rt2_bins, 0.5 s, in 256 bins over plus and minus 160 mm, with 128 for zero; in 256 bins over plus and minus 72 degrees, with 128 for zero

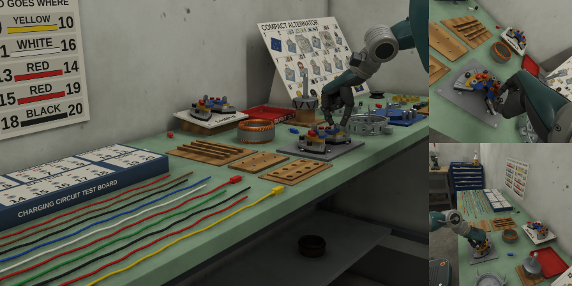R 465 -340 61, -2 -1 -100, 100 7 -2, 9, tips 15 30 124, 15 62 125, 7 45 64, -10 42 56, -22 42 51. Base. Camera -178 815 368, 66 -71 -27, -74 -67 -4

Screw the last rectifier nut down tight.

0 128 128 128 128 128 186 230 128 127 129 128 128 128 128 126 134 128 128 132 128 127 132 128 128 128
